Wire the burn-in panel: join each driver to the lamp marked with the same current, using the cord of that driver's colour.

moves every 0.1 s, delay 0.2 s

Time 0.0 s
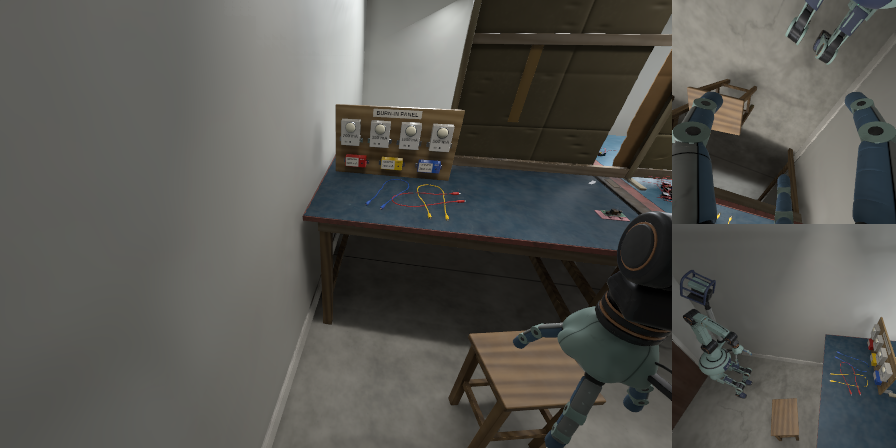C534 R583608300500600499402500519142t500418647i571541647m429541647e554512225 E512535

hold
E490503
E465511
E433520
E410527
E408528
E427522
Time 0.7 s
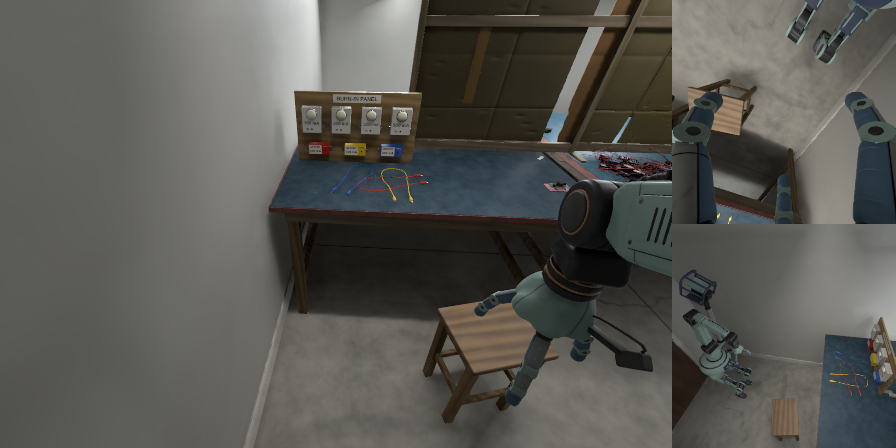C537 R569607314500600499400500502142t500418647i571541647m429541647e553511235 E502538

hold
hold
hold
hold
hold
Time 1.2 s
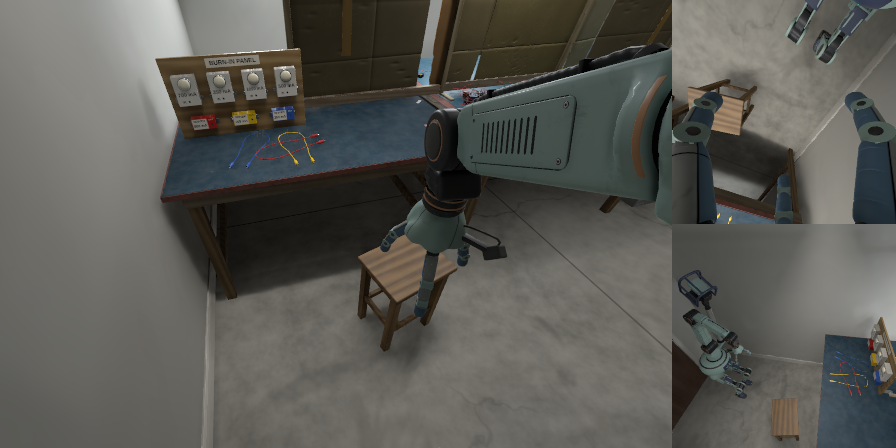C542 R539605331500600499404500472142t500418647i571541647m429541647e548509251 E484543

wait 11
R500496500t500511500i491495500m509495500
R500493500t500512500i490494500m510494500
R500495500t500511500i491495500m509495500
R500498500t500507499i491495499m509495499
Rt500506500i491495500m509495500
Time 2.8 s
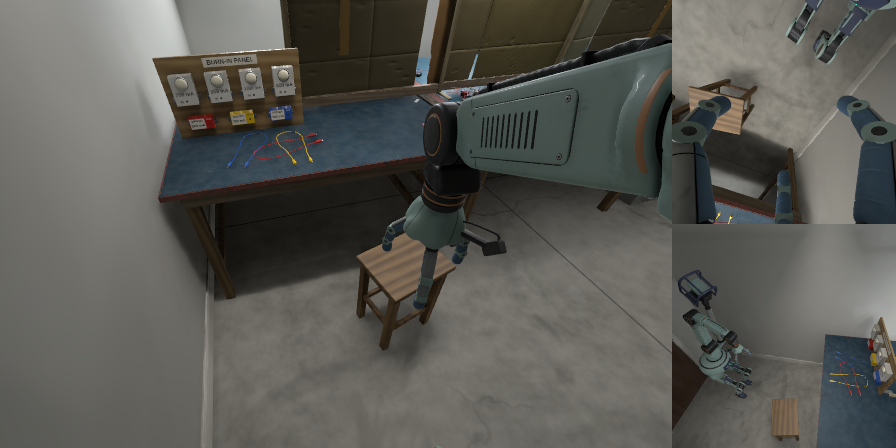C542 R539603331500600500404500472127t500429647i562536647m438536647e548509251 E484543

Rt500505500i491495500m509495500
Rt500506500i490494500m510494500
Rt500507500i490494500m510494500 B503502500
Rt500508500i490494500m510494500 B510504500
Rt500508500i490494499m510494499 B519508501
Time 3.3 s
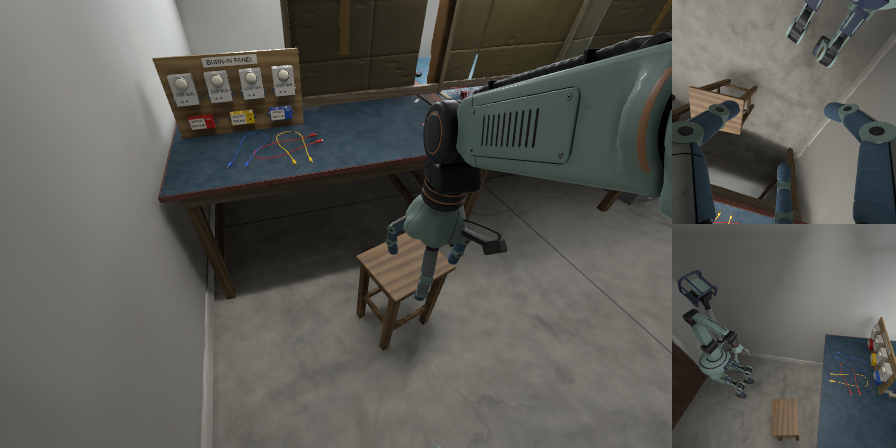C542 R539603331500600500404500472101t500438647i549528647m451528647e548509251 E484543

Rt500508500i490494495m510494495 B527511501
Rt500508500i490494491m510494491 B533515501
Rt500508500i488494487m511494487 B540517501
Rt500511495i490494490m510494490 B545520501
Rt500512491i491495494m510495494 B551522501
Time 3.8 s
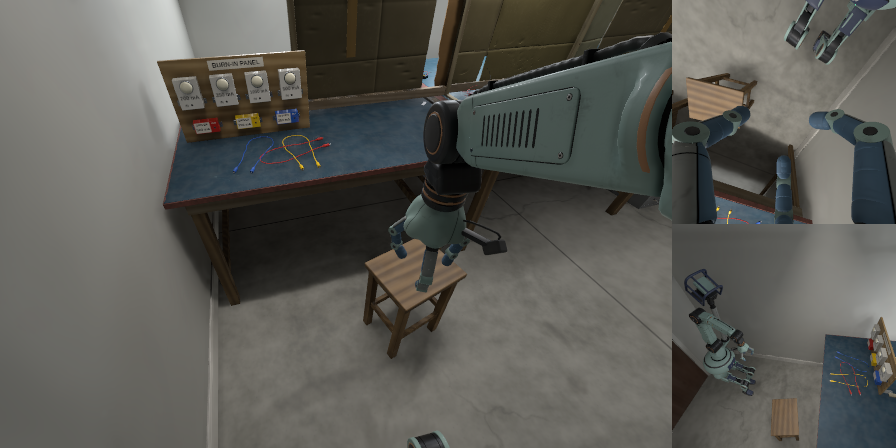C542 R539603331500600500404500472068t500450647i533519641m467519641e550509249 E484543

Rt500512489i491495498m509495498 B555524501
Rt500513490i495497499m505497499 B559525501
Rt500510494i496497500m504497500 B562527502
Rt500507497i496498500m504497500 B563528502
Rt500505499i496498500m504498500 B564528502
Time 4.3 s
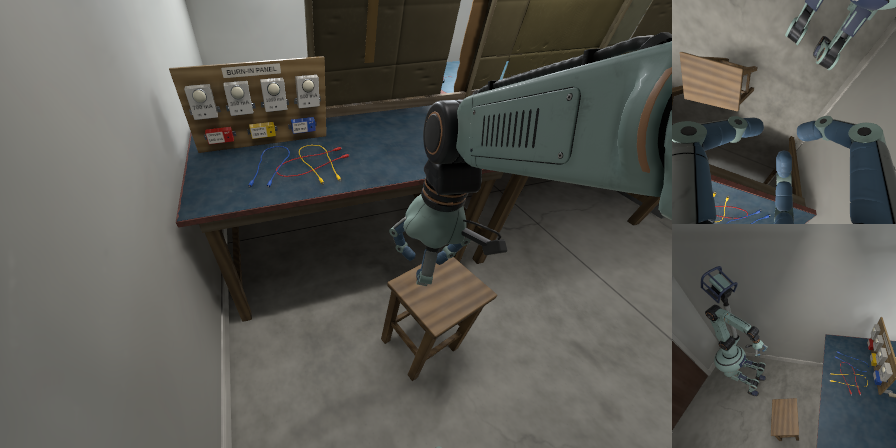C542 R539603331500600500404500472035t500471633i520512632m480512632e548509250 E484543

Rt500504500 B563527501
Rt500505500 B561527501
Rt500503499i498499499m502499499 B561526502
Rt500507496i492495495m508495495 B557524502
Rt500501499i498499499m502499499 B553523501
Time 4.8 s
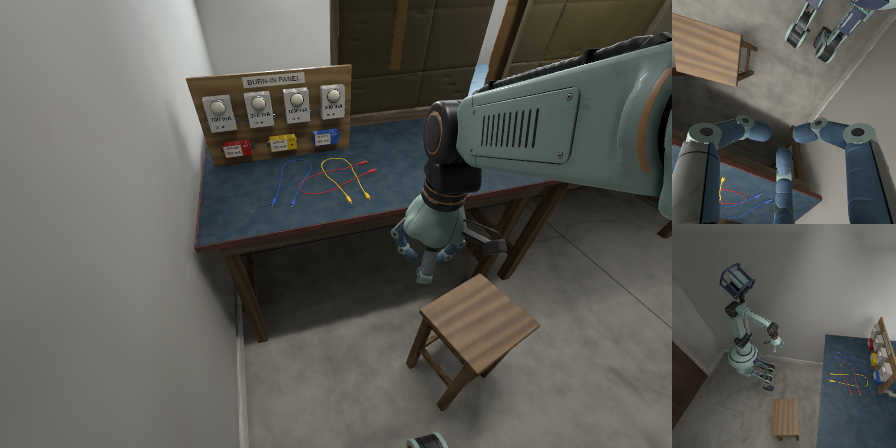C542 R539603331500600500404500472025t500477633i517510632m483510632e550509248 E484543

Rt500505498i493496496m507496496 B548521501
Rt500500502i504502503m496503503 B541518501
Rt500500502 B536516501
B529513501
Ri503502501 B521509501
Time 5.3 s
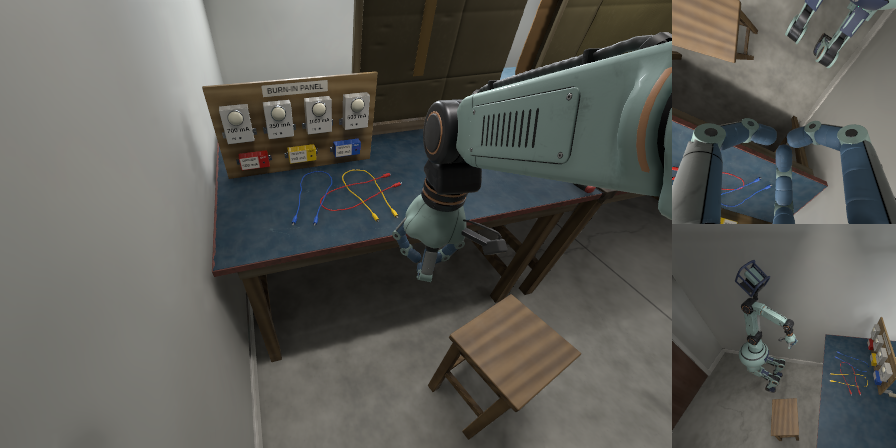C543 R539603331500600499404500472015t500482631i512507630m488507630e550509249 E484543

B514506500
Rm499500500 B506503500
B505500500
B513499500
B524500500
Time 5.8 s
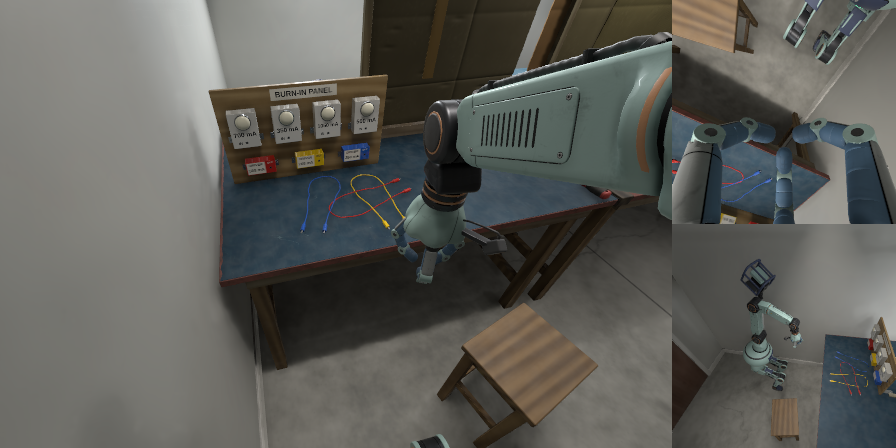C543 R539603331500600499404500472022t500481633i516510632m484510633e548509250 E484543

B535501500
B545500500
B553500500
B559500500
B563500500
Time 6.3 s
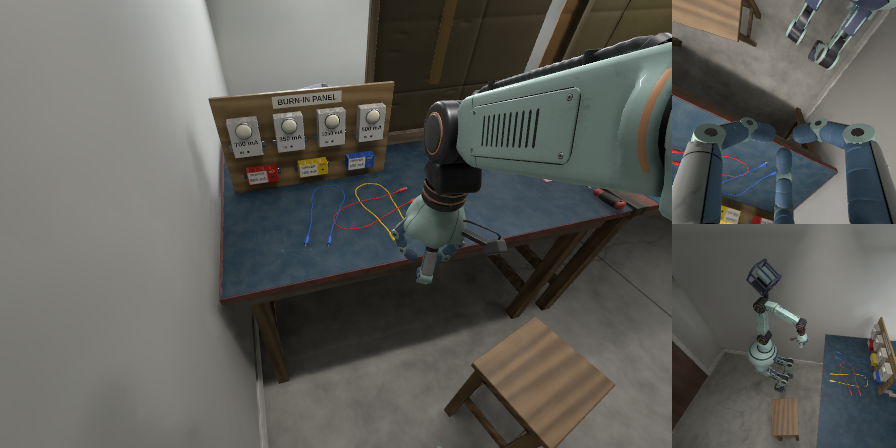C542 R539602331500600500404500472022t500481633i517510632m484510632e548509251 E484543

B565500500
B566500500
B565500500
B562500501
B556500501
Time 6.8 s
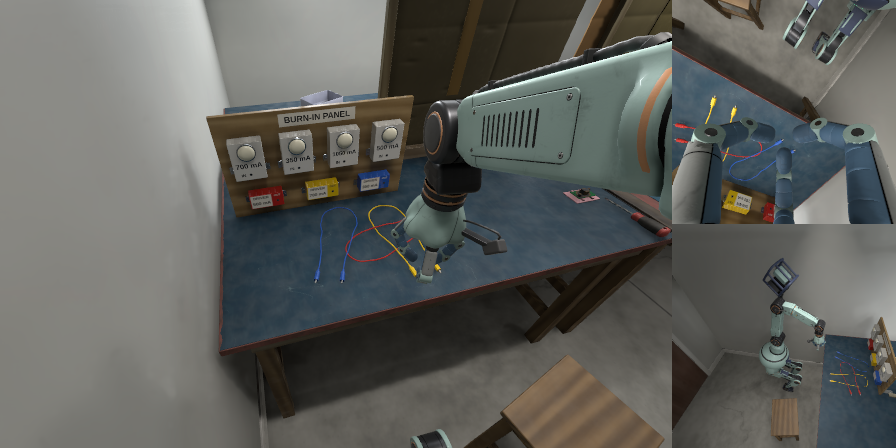C542 R539603331500600500404500472022t500481633i517510632m484510632e548509250 E484543

B550500500
B542500500
B533500500
B523500500
B512500500
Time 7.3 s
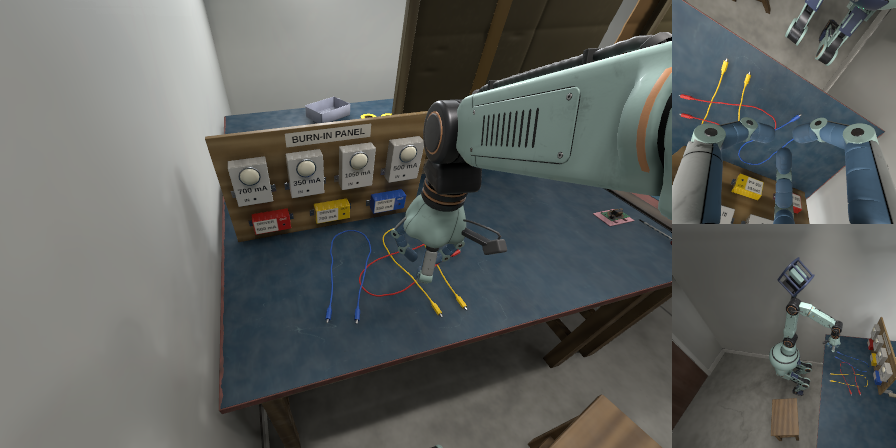C543 R539603331500600499404500472022t500481633i517510632m484510632e548509250 E484543

hold
hold
hold
hold
hold
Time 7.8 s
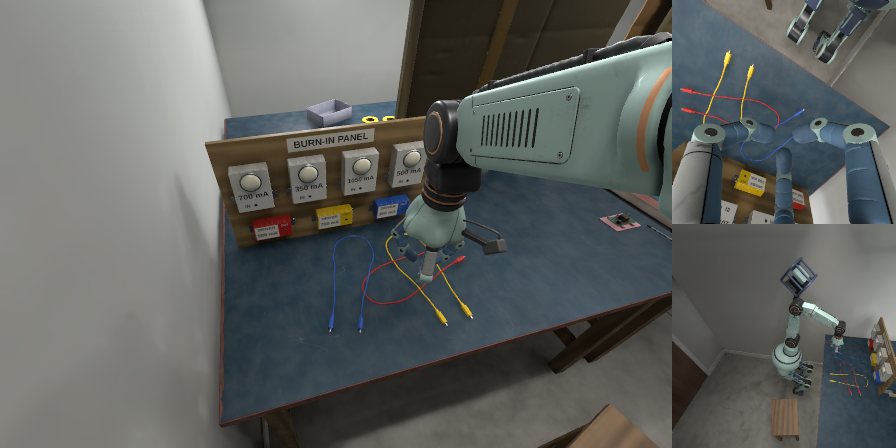C542 R539602331500600500404500472022t500481633i517510632m484510632e548509251 E484543

hold
hold
R491510504496498501500
R482520508492497501500
R473531512487496502500
R467537514484496503500
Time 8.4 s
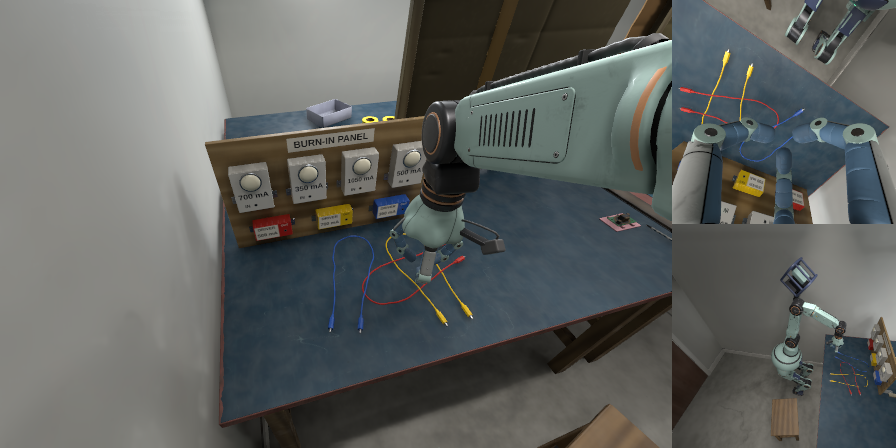C542 R536605332500600495405498470022t500481633i517510632m484510632e547510258 E484543

R462542516482497504500
R461544516482498504500
R460545516483498504500
R461545515485498504500
R466542513487499504500
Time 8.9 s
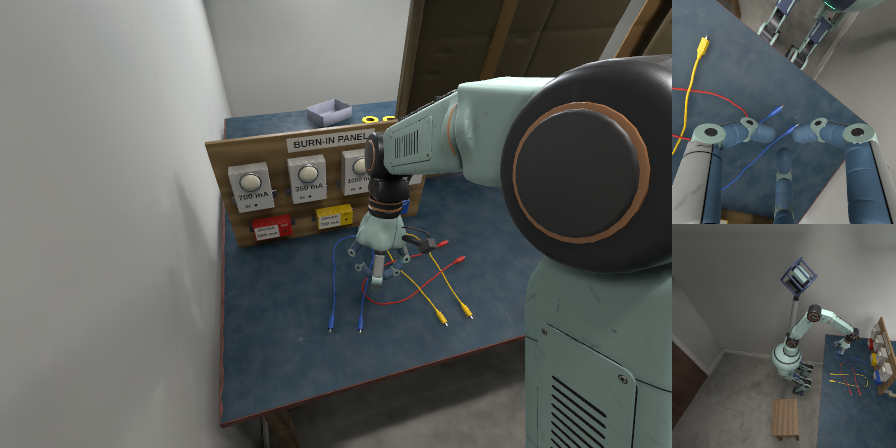C542 R519624338496594467407485467022t500481633i517510632m483510632e540522285 E484543

R470539512490499503500
R477533510493499503500
R484527506495499502500
R492519503497499501500
R497513502499500500500
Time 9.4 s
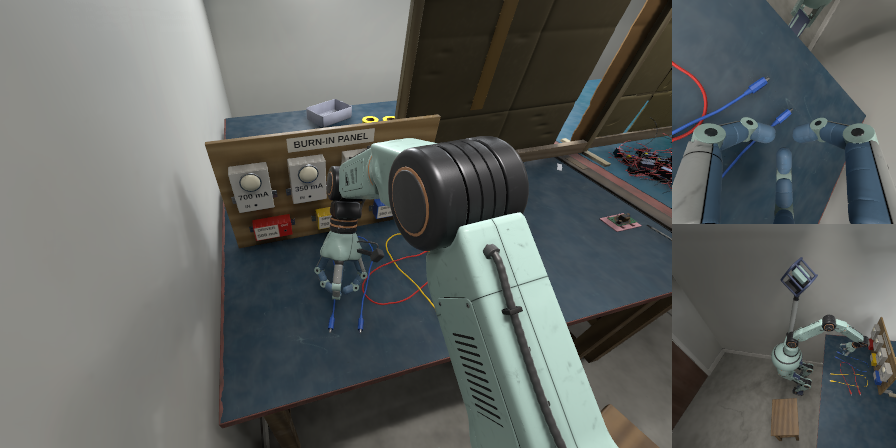C542 R501646344493584446409473469022t500481633i517510632m483510632e529546309 E484543

R499507501
R500504500499500500500
hold
R500501500
hold
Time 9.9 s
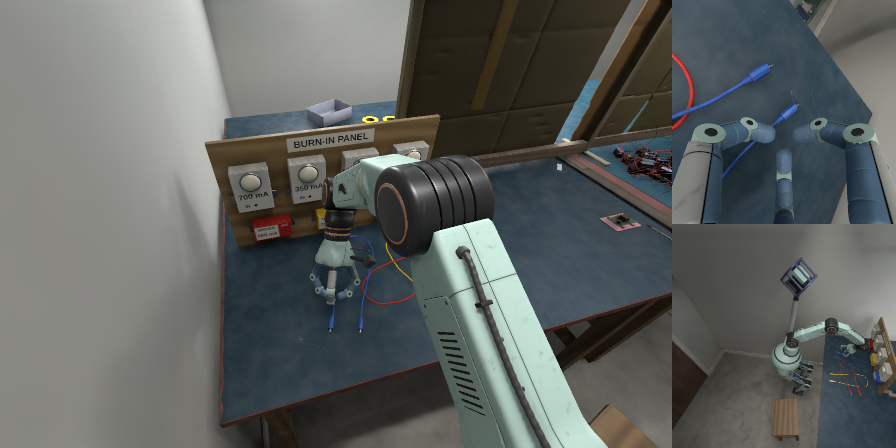C542 R499653345493582443409471470022t500481633i517510632m483510632e527553313 E484543

hold
hold
R501505492501500500500
R501510484
R501514484501501501500
R500517488
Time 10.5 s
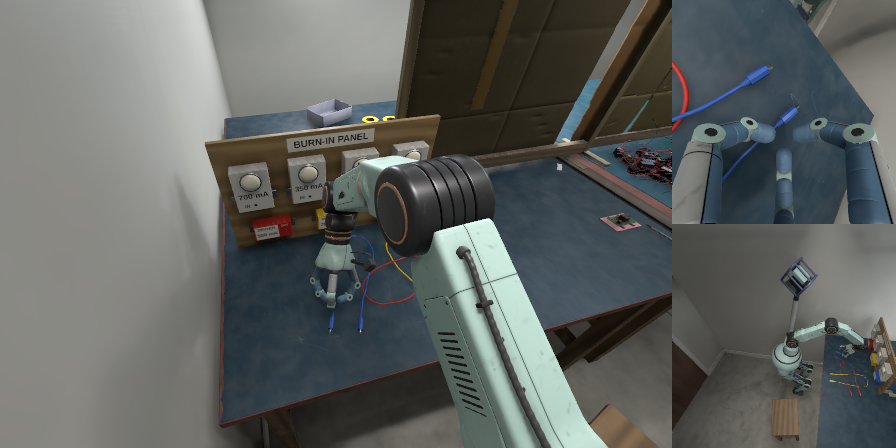C542 R499655342493582443409471470022t500481633i517510632m483510632e527552312 E484543

R500515494
R500511498500500499500
R501506499
R500502500
hold
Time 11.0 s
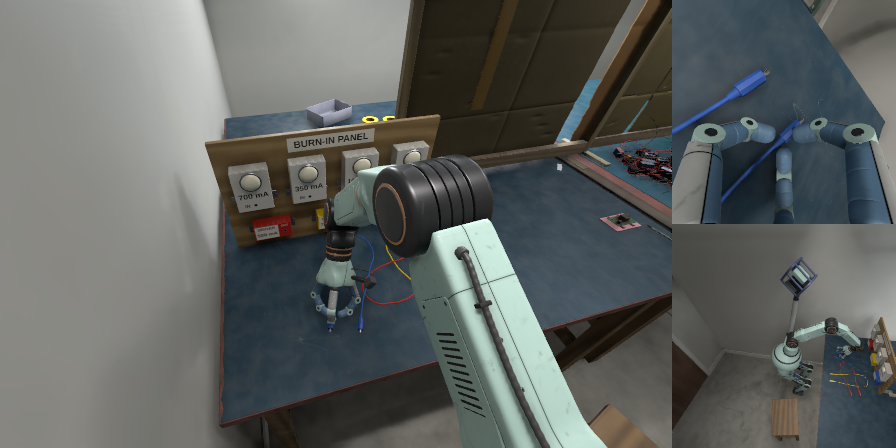C542 R499662338493582444409471470022t500481633i517510632m483510632e527553312 E484543

hold
R500501500t500505500i496498500m504498500
R500502500
R500503500t500505500i496498500m504498500
R500503500t500504500i496497500m504497500
R499504500t500504500i496497500m504497500
Rt500504500i500500501m504497500
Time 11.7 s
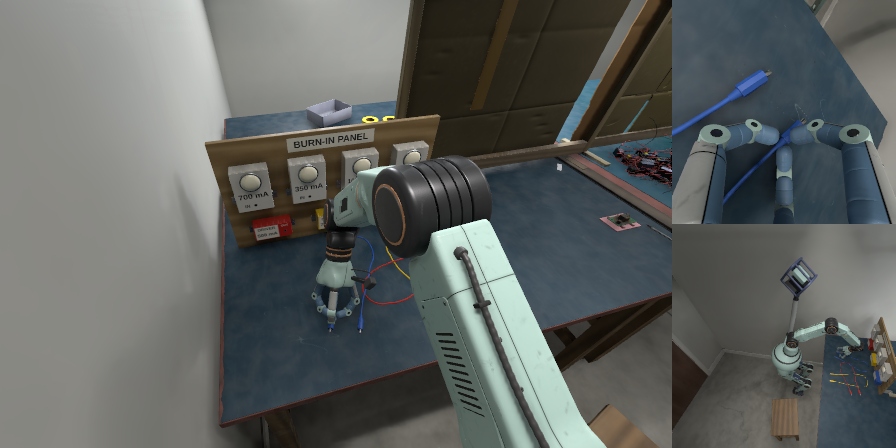C542 R499662339493583444409472470014t500486632i513508632m487508633e526553313 E484543

Rt500504500i500501500m499500500
Rt500504500
Rt500499500m501499499
R500503499t500502498i494497497m505496497
R500503499499500500500
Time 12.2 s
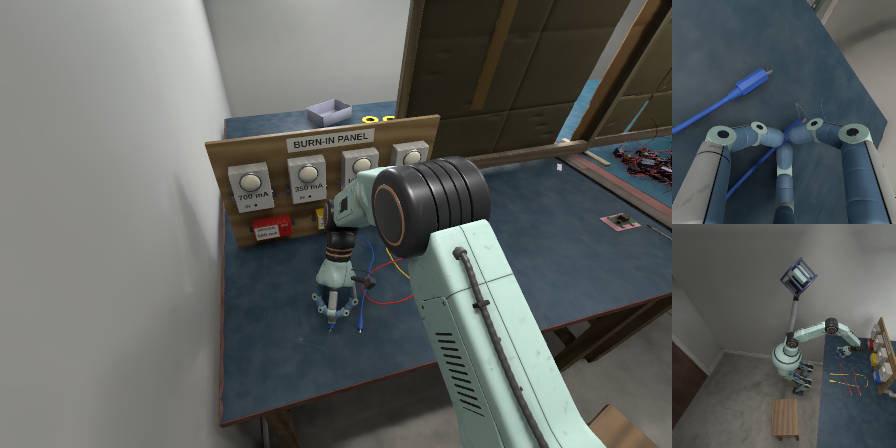C542 R499662339493582444409471470009t500491632i514508632m490507632e526553313 E484543

R500503499
Ri496498499
hold
R500501499500500500500
R501489499502500500500
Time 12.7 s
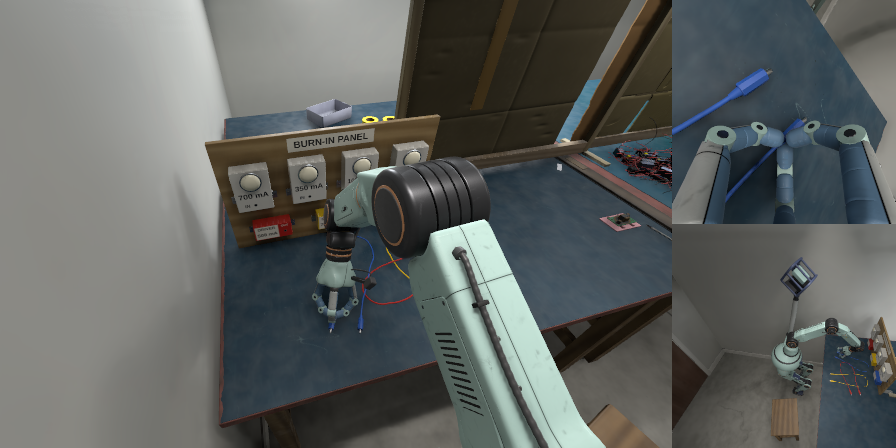C542 R499662339492582443409471470005t500491632i510506629m491507632e527554313 E484543

R503475502503503501500
R513468511504517500500t500504497i498499499m506496496
R524469521504532498500i497499499m506495495
R531479527502540497500t500505497i496498498m507495495
R532489528499543497500t500506496i496498498m508494494
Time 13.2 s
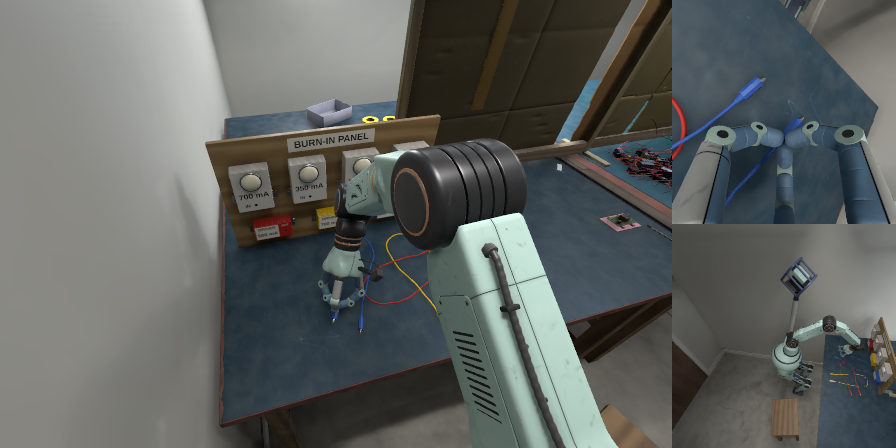C542 R503652342483585450405473486005t500491632i509505630m491506633e531546309 E484543

R531496528497544498500
R529499526496543499500t500507496i497498498m509493493
R528500525494543499500i496497498
R528500524493544500500t500508495i495497497m510492492
R527500524492543501500i494497497m511491491
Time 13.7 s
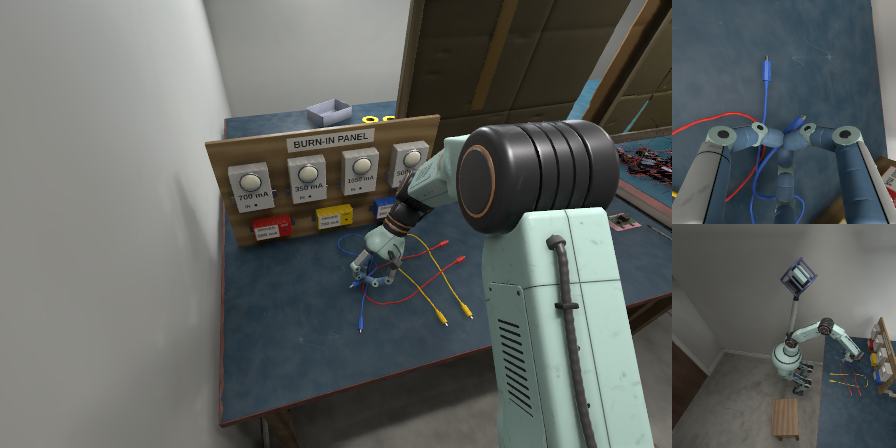C542 R519647358455585473424479561002t500491632i506504628m492507633e546540307 E484543

R527500524491543502500t500509494i494496496m512491490
R528501524491543504500t500510493i493496495m513490489
R528500524491543505500
R528500525490543506500t500511492i492495493m514489487
R528500527490542507500
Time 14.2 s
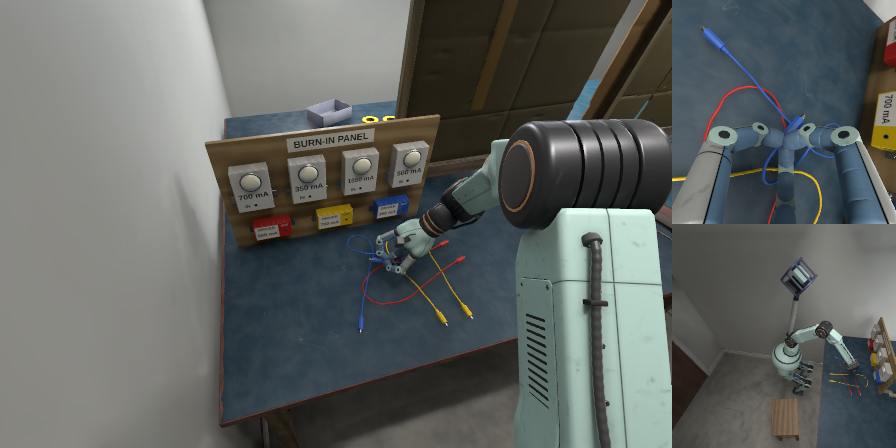C542 R533647372441581503495492600001t500492633i506504629m493507633e556539306 E484543

R530501529490542509500
R531501532491542510500
R530500535493537510500
R525500537496530509500
R516500535499520507500
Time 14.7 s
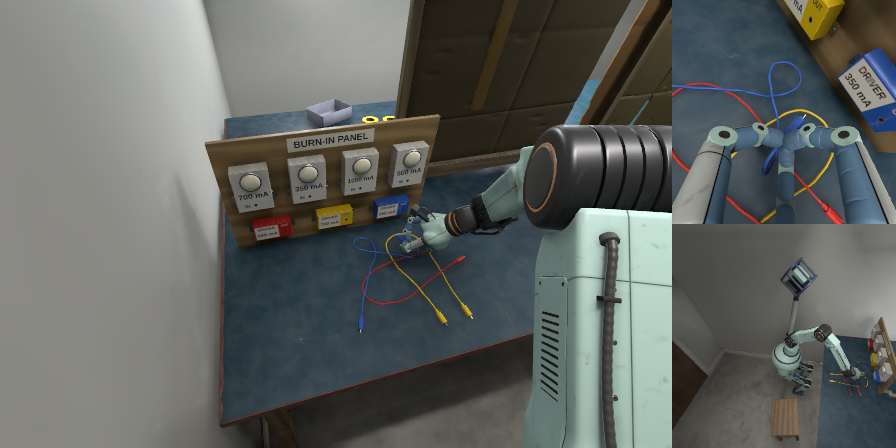C542 R549648389444575535567516573001t500492632i506504629m493507633e563540307 E484543

R507500530502511504500
R501500522
R498500514502500499500
R497499508502499499500t500510493i493496495m512490489
R498500504502500500500t500508495i495497497m510491491
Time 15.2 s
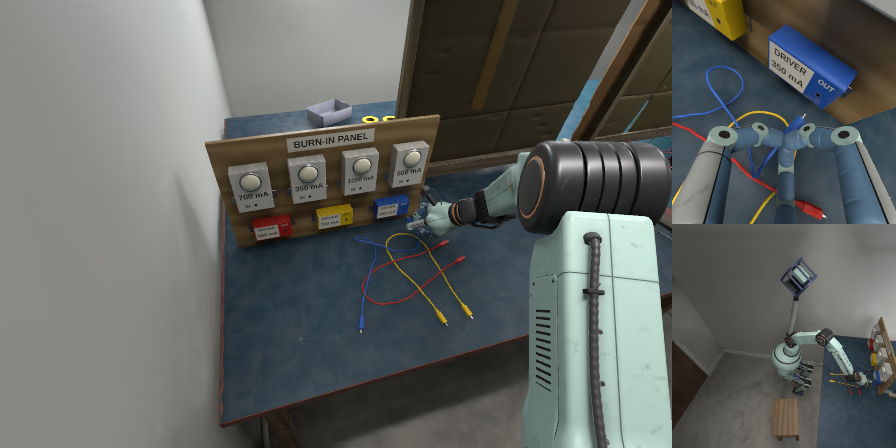C542 R556647406449571549582523553001t500492632i506504629m493507633e566547312 E484543

R499500502
hold
hold
hold
hold
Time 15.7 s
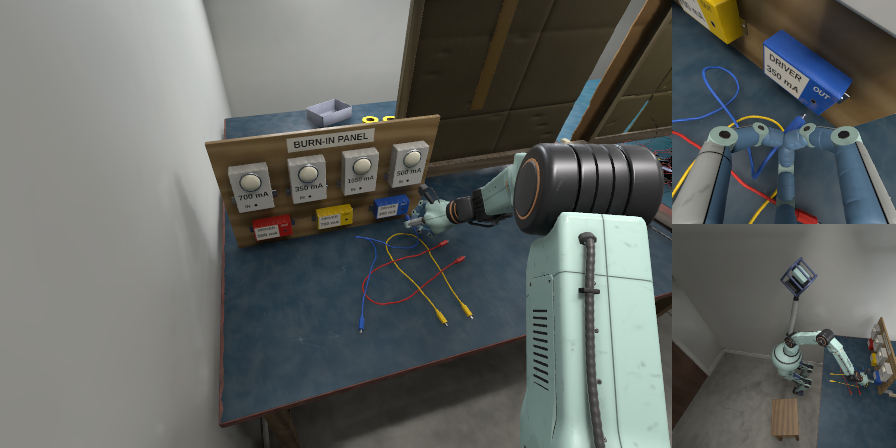C542 R555647407449570550582522553001t500492633i506504629m493507633e566548313 E484543

hold
hold
hold
hold
hold
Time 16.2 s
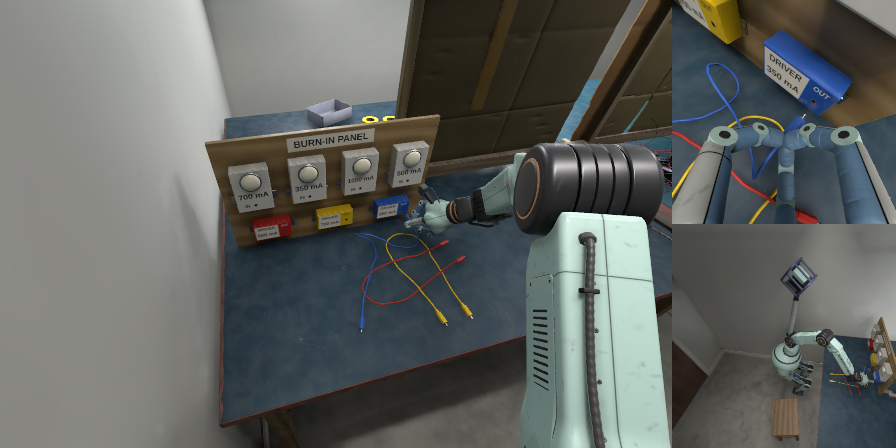C542 R555647407449570550582522553001t500492633i506504629m493507633e566548313 E484543

R499498504500498500500
R498497507500496500500
R498498507500497500500
R498498507501498500500
R498498507
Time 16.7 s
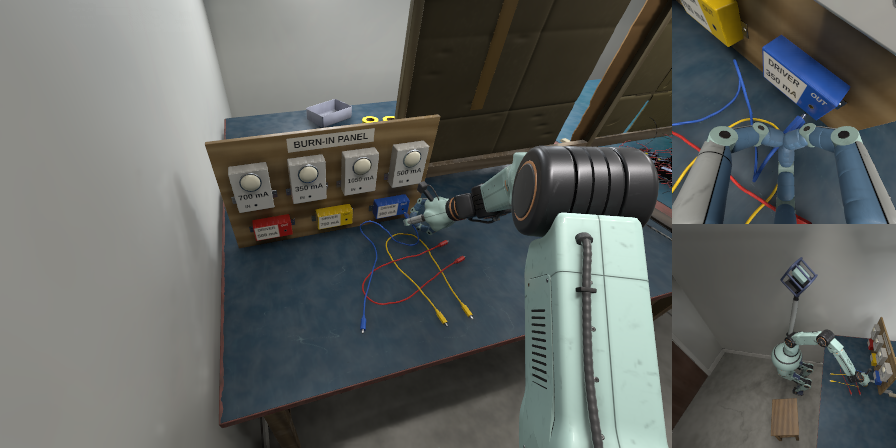C542 R554647409447570548580522556001t500492633i506504629m493507633e566549313 E484543

R498499506
R498500506
R499500506
R498500507t500509494i494496496m511491490
R498500508t500510493i493496495m513490489
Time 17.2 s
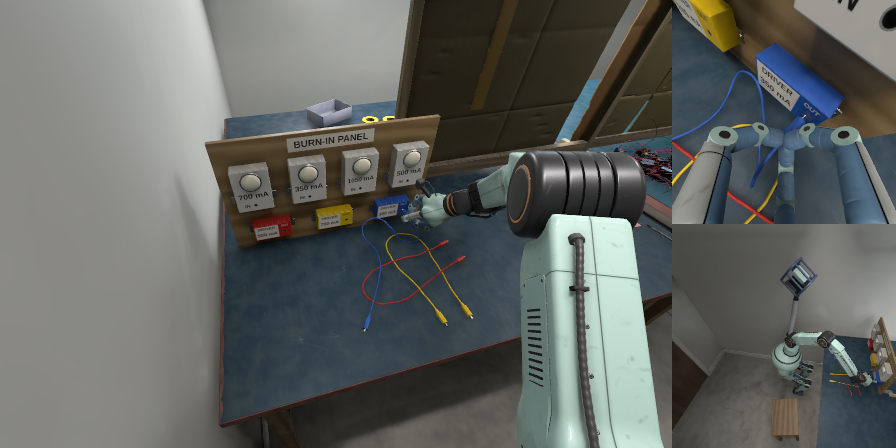C542 R553646413446570548579522557001t500492633i506504629m493507633e566552315 E484543

R498501509t500511492i492495494m514489488
R497501510t500512492i491495493m515489487
R497501510
hold
hold
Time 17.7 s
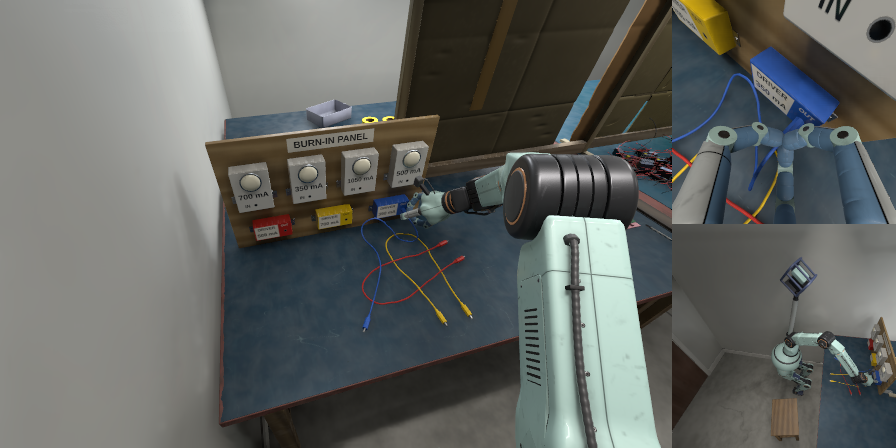C542 R553646415446570548579522557001t500491633i505503629m492506633e566553316 E484543

R499501501
R500501498
R500501497
hold
Rt500509494i494496496m511491490
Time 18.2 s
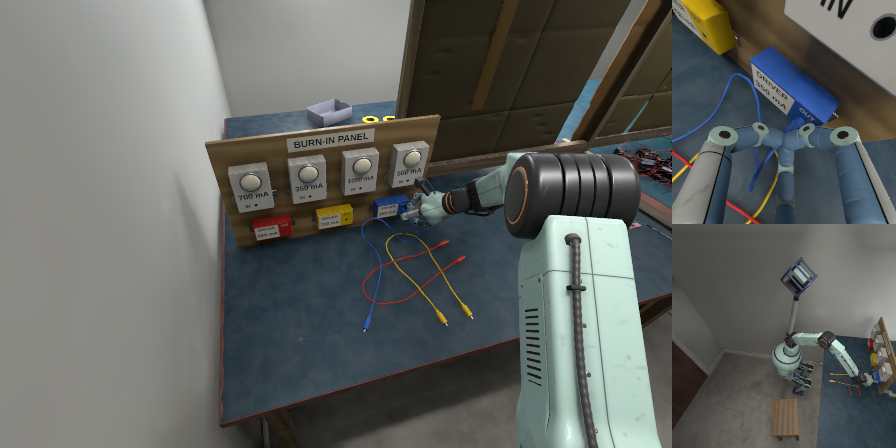C542 R553646414446569548579522557000t500492633i506504629m493507634e566552315 E484543

Rt500510493i493495495m512490489
Rt500511492i492495494m514489488
Ri491494493m514489487
Rt500507494i495497496m510491490
R501500498t500497497i503501500m500497495
R501500496t500490499i510505502m492502498
R502500494t500489500i510506503m490503499
R506496490498501500500t500491501m490504501
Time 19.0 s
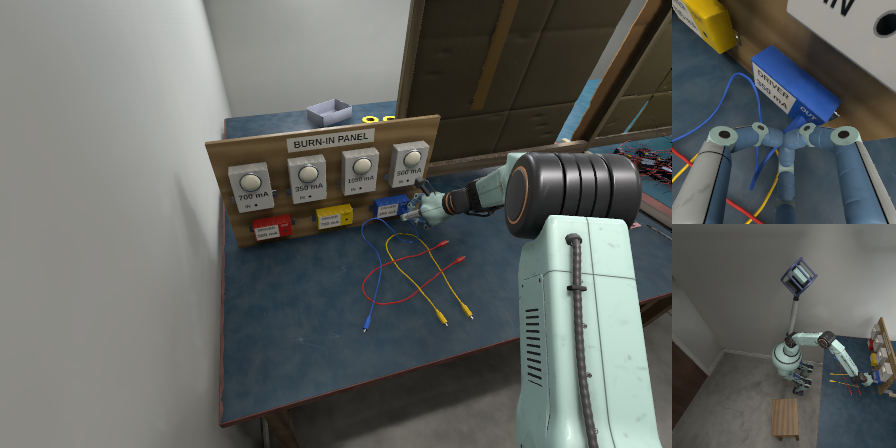C542 R553646413446570548579522557002t500491632i507504630m493507633e566552315 E484543

R511492484497504500500m495502501
R516490477497509499500t500499500
R519491471497514497500
R522494469497523491500
R523498469497532486500
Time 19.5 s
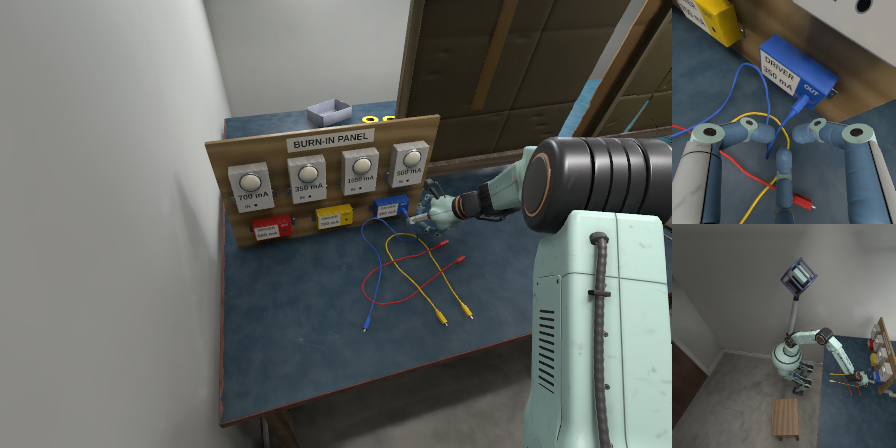C542 R559643404452572551585523548022t500480633i516509633m483510632e566545310 E484543

R522502468496536482500
R521506471494535480500
R516504482496525484500
R509503490497514490500
R505505492497508495500
